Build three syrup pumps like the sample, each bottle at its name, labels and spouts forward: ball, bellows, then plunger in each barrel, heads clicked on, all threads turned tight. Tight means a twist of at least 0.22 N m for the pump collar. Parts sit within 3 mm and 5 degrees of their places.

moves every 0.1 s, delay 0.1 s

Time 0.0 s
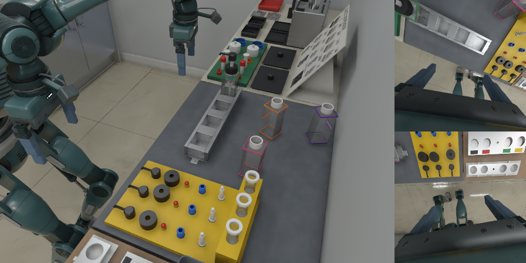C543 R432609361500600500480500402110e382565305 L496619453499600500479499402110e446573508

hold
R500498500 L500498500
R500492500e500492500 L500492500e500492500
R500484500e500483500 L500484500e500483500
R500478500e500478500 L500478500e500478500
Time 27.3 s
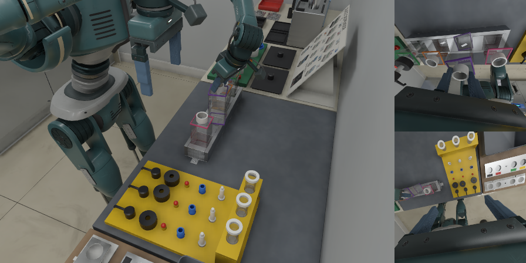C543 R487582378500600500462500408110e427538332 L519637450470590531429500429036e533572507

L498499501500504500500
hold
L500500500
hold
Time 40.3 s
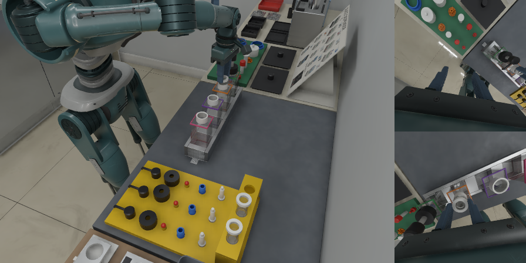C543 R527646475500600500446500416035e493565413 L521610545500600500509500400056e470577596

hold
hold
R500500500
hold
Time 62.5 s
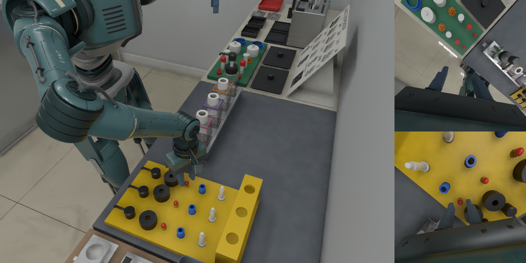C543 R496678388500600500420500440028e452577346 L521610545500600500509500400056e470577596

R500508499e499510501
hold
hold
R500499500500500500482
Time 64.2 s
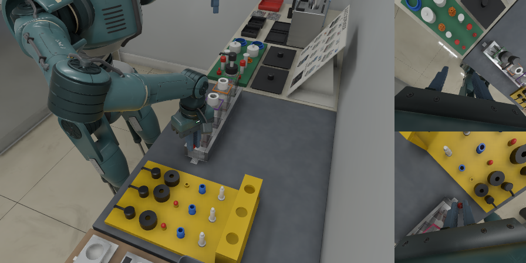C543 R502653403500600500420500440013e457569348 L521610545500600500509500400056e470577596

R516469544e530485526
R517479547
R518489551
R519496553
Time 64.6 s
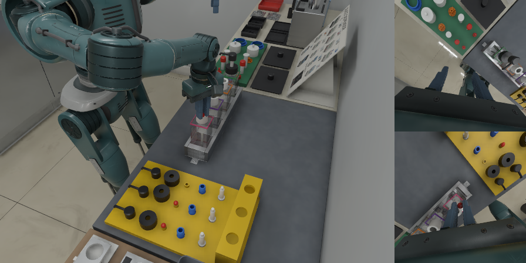C543 R509641424500600500420500440013e471562360 L521610545500600500509500400056e470577596

R520499555
R520499555
R519498554500500499500
R519499553
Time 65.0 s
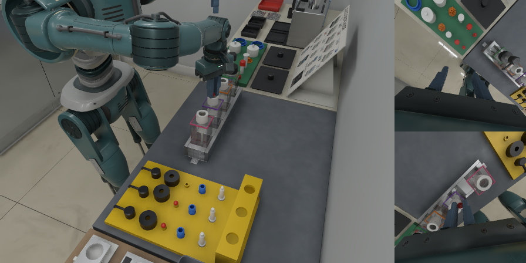C543 R517641448499600500420499440013e485565380 L521610545500600500509500400056e470577596

R519499553
R518499549
R514499538
R510499526
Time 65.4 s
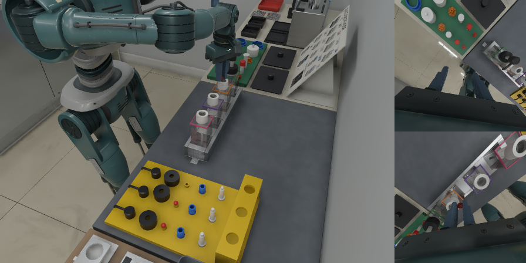C543 R525640470499600500420499440013e492568402 L521610545500600500509500400056e470577596

R505500513
hold
hold
hold
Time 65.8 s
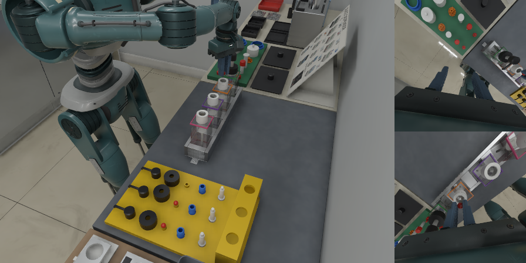C543 R527640475500600500420500440013e493569410 L521610545500600500509500400056e470577596

hold
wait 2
R501508500
R501515500
R500514500
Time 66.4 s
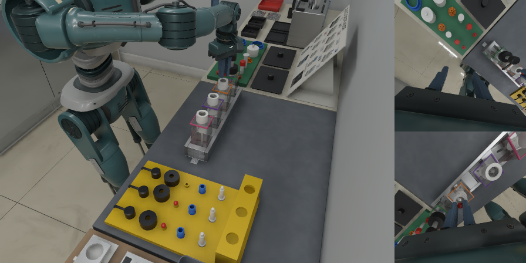C543 R527642475500600500420500440013e493570410 L521610545500600500509500400056e470577596

R500509500500500500511
R500505500
hold
hold
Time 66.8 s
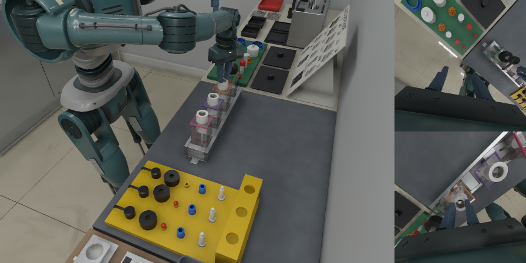C543 R527646475500600500420500440024e493572411 L521610545500600500509500400056e470577596

hold
hold
R499487496
R496477490500500500504e499482487
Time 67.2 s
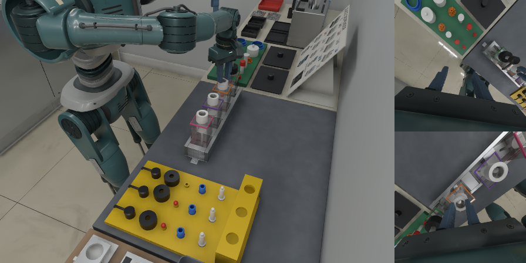C543 R527645475500600500420500440024e493572411 L521610545500600500509500400056e470577596

R490483473
R484495456
R481500447
R480503445
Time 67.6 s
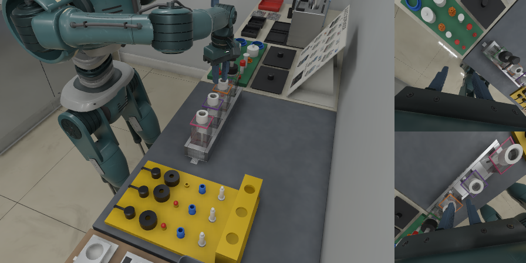C543 R522639461500600500420500440028e491566398 L521610545500600500509500400056e470577596

R480504446
R480504446
R480504446
R481504447e470495458
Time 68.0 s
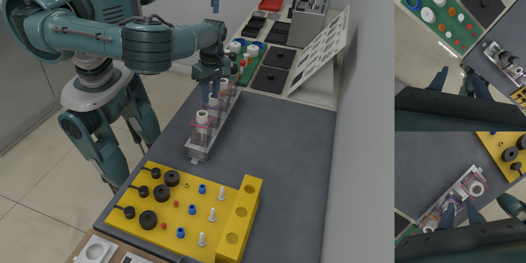C543 R513641437500600500420500440028e482564375 L521610545500600500509500400056e470577596

R480507447e466496459
R481512447e464501462
R482519450
R483526453
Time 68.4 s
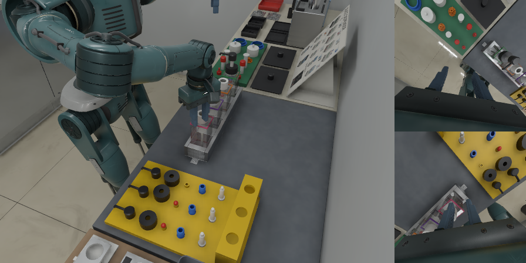C543 R505645413500600500420500440028e467563356 L521610545500600500509500400056e470577596

R483530454
R483531454
R483531455
R484530455e469509485
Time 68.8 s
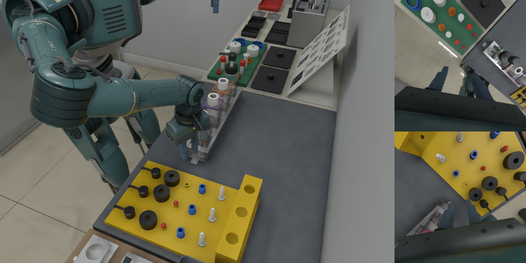C543 R498658393500600500420500440028e452569345 L521610545500600500509500400056e470577596

R484529456e473508489
R485528459
R488522468
R492515478e482511495
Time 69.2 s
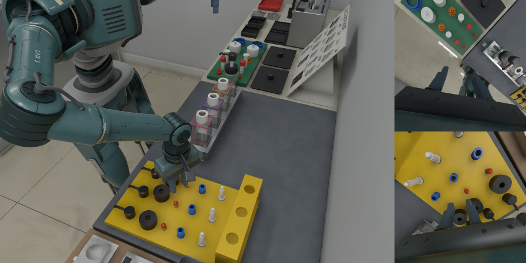C543 R491671374500600500420500440028e439573340 L521610545500600500509500400056e470577596

R496507489e490510498
hold
hold
hold
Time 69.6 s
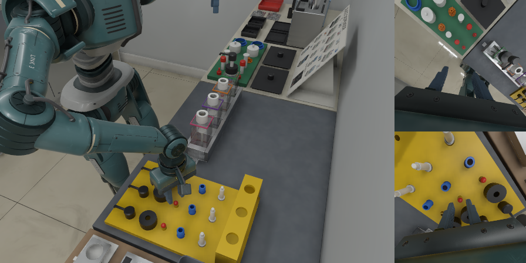C543 R489673370500600500420500440028e435576339 L521610545500600500509500400056e470577596

hold
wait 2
R500508500
R500515499
R500516499
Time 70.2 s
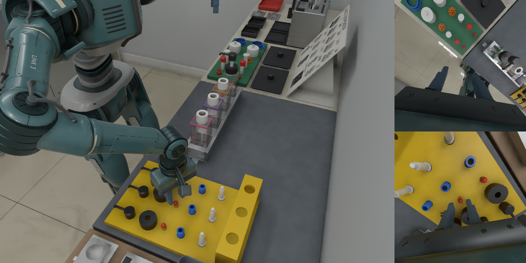C543 R489676370500600500420500440028e435577339 L521610545500600500509500400056e470577596

R500513500
R500508500
hold
R500500500
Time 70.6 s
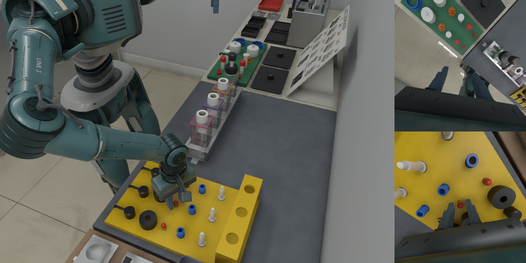C543 R489680370500600500420500440028e437580340 L521610545500600500509500400056e470577596

R500499500500500500482
hold
R500500500
hold
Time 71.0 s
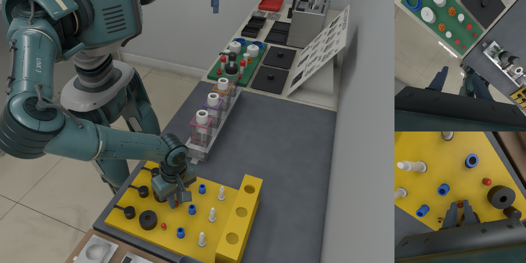C543 R489680370500600500420500440014e437580340 L521610545500600500509500400056e470577596

hold
hold
R501487504500500500497
R504474511500500500497
R509468525500500500506
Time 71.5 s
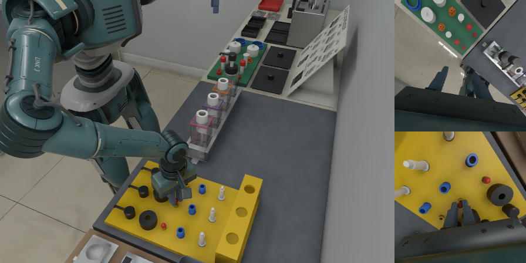C543 R490676371500600500420500440013e437579340 L521610545500600500509500400056e470577596

R513468537
R516467544e528487509
R516468545
R516468546
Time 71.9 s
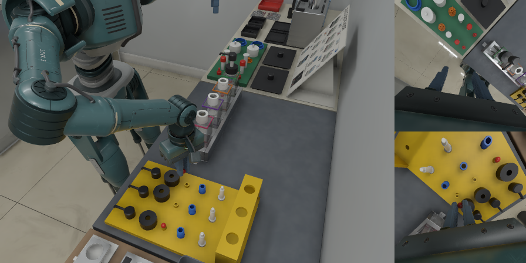C543 R495662388500600499420500440013e444574342 L521610545500600500509500400056e470577596

R516469546
R516469545
R516470546
R516474548e535487528
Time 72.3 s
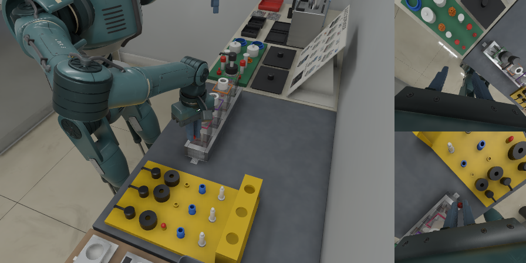C543 R502648408500600500420500440013e458569349 L521610545500600500509500400056e470577596

R517481549e536490533
R519488552e537496539
R519496553
R518498552
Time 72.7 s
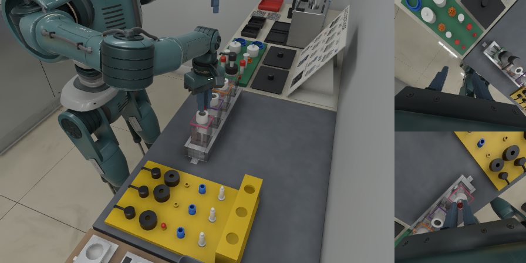C543 R510640431499600499420499440013e475565364 L521610545500600500509500400056e470576596

R517498549
R513498539
R509499526
R505499512
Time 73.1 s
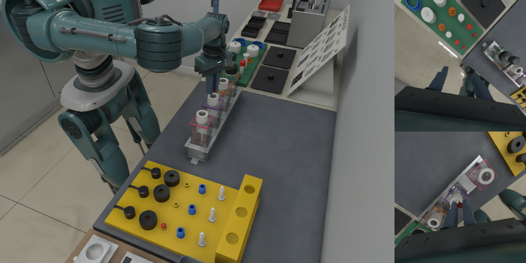C543 R516640450499600499420499440013e486567382 L521610545500600500509500400056e470576596

R501500503
hold
hold
hold
hold
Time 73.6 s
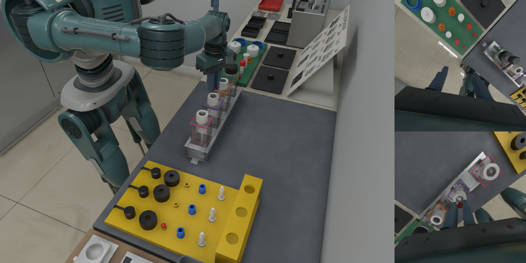C543 R517640452500600500420500440013e487567385 L521610545500600500509500400056e470576596

hold
R501508500
R501516500
R501515500
R501510500500500500511
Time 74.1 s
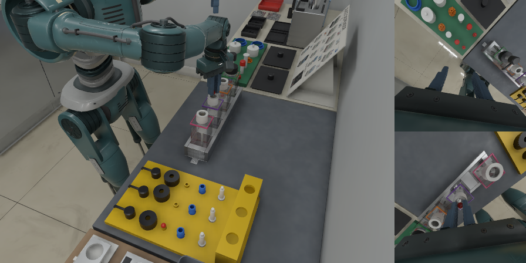C543 R517644452500600500420500440013e487569385 L521610545500600500509500400056e470576596

hold
hold
hold
hold
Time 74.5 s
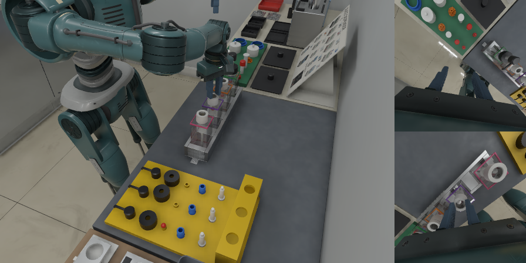C543 R518646452500600500420500440024e487571386 L521610545500600500509500400056e470576596

hold
hold
R498488496
R495477488500499500504
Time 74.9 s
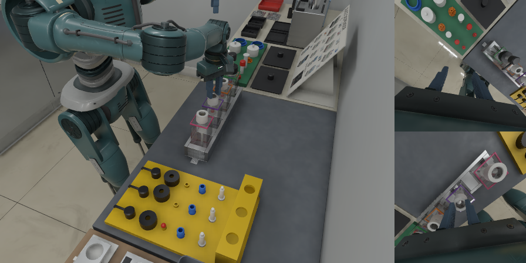C543 R517645452500600500420499440024e487571386 L521610545500600500509500400056e470576596

R490483470500497500500
R484497454500495500500
R480504445500494500500
R479506444500494500500e465496453
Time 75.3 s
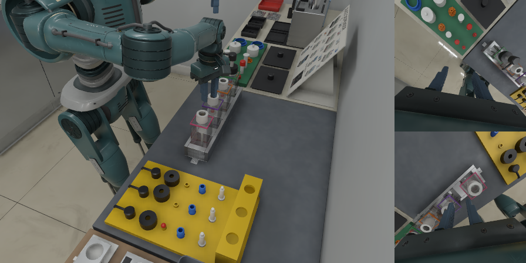C543 R512640437500600500424500435028e481566373 L521610545500600500509500400056e470576596

R480508445500494500500e462497457
R481511446500495501500e461502462
R481517447500495501500e460504466
R481522449500495500500 Le500501500
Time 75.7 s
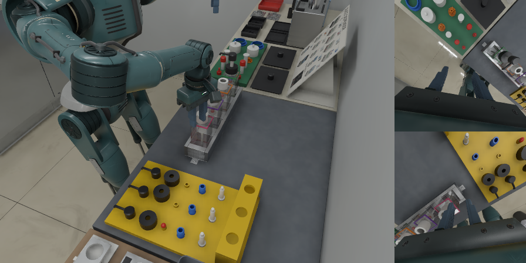C543 R503644412500600501429500429028e465566354 L521610545500600500509500400056e470577596

R481524450499495500500
R482525450499495501500
R482525450500495501500
R482525450500495500500
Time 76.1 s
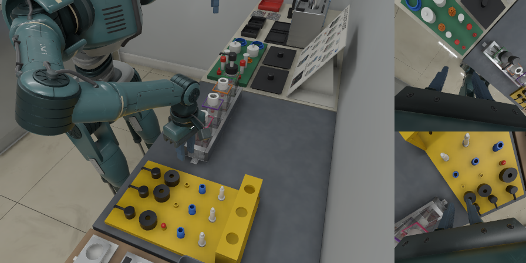C543 R495655390500600500435500424028e447570343 L521610545500600500509500400056e470577596

R482525450499495500500e465505489
R481525450499495500500e468503492
R482525451500495500500
R483524453500495500500
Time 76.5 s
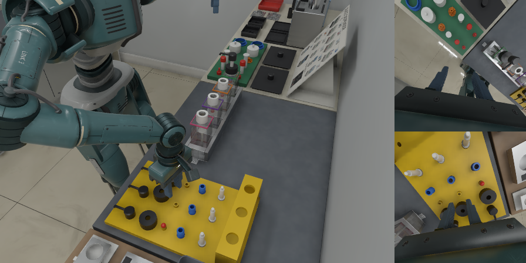C543 R487666367500600500442500419028e431573338 L521610545500600500509500400056e470577596

R487518464
R491512476499498500500
R496505488
R499501497500499500500
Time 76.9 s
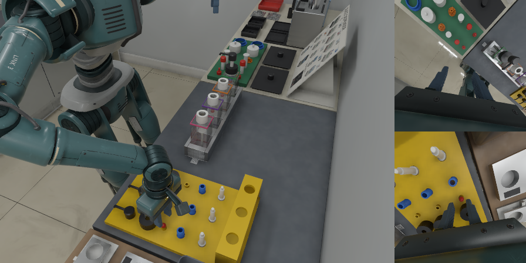C543 R482673353500600500446500416028e422575337 L521610545500600500509500400056e470577596

hold
R500500500
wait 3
R500508500
R500515500
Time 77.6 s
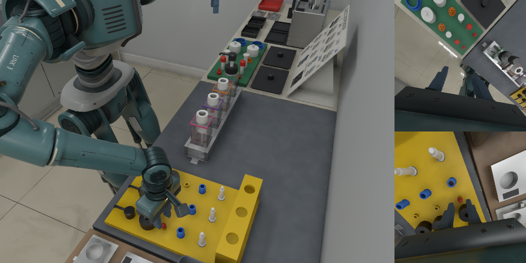C543 R482674353500600500446500416028e422575336 L521610545500600500509500400056e470577596

R500516500
R501513500
R500507500
R500502500
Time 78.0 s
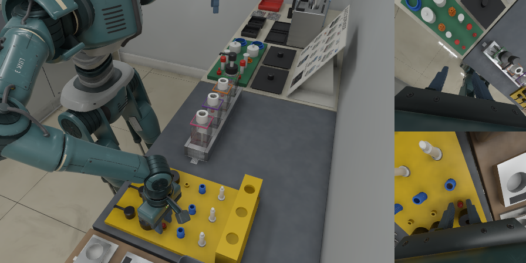C543 R482680353500600500446500416028e425578337 L521610545500600500509500400056e470577596

hold
R500500500500500500482
hold
hold
hold
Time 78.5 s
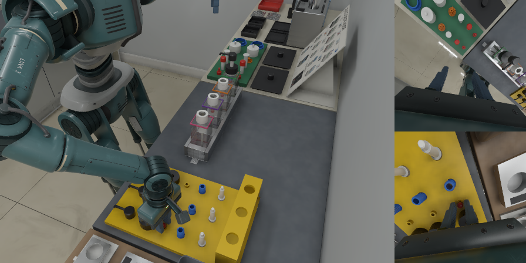C543 R482680353500600500446500416016e425578337 L521610545500600500509500400056e470577596

hold
hold
R500485500500500500497
R502470504500500500497
R508465521500500500497e500486499
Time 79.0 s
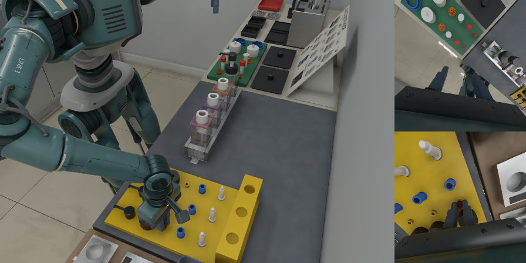C543 R482680353500600500446500416013e424577337 L521610545500600500509500400056e470577596

R513468539500500500506e514487501
R517471549
R518476552
R519477554
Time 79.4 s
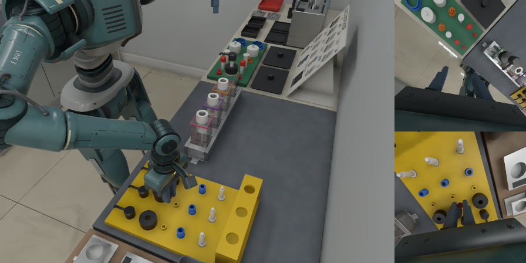C543 R486665364500600500446500416013e428572337 L521610545500600500509500400056e470577596

R519478555
R519478555e545491517
R519477555
R518477553
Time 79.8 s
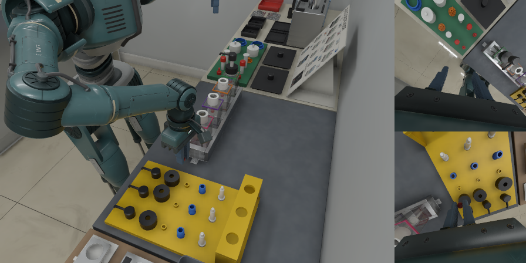C543 R495653392500600500446500416013e446569342 L521610545500600500509500400056e470577596

R518478553
R518480553
R518483552e539492534
R514488541
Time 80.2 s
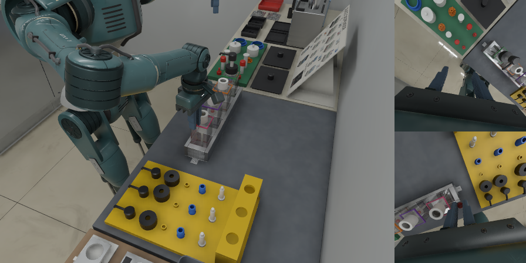C543 R503643416500600500446500416013e465566354 L521610545500600500509500400056e470577596

R510493528
R505497514
hold
hold
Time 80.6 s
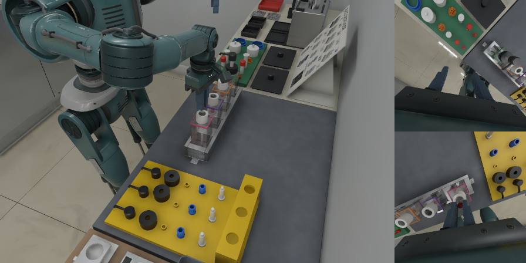C543 R508640429500600500446500416013e475564364 L521610545500600500509500400056e470577596

hold
hold
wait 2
R500509500
R501517500
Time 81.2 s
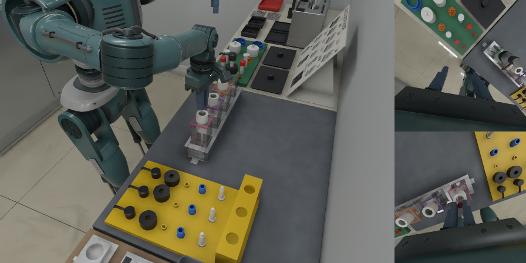C543 R508640429500600500446500416013e474564364 L521610545500600500509500400056e470577596

R501515500
R500509500500500500511
hold
hold
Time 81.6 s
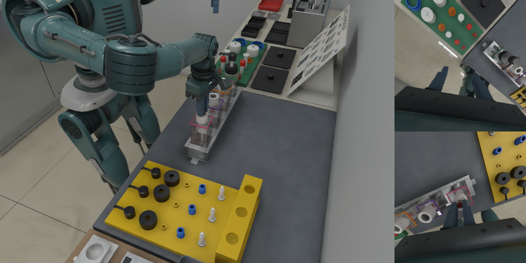C543 R508646429500600500446500416013e475568365 L521610545500600500509500400056e470577596

hold
hold
hold
hold
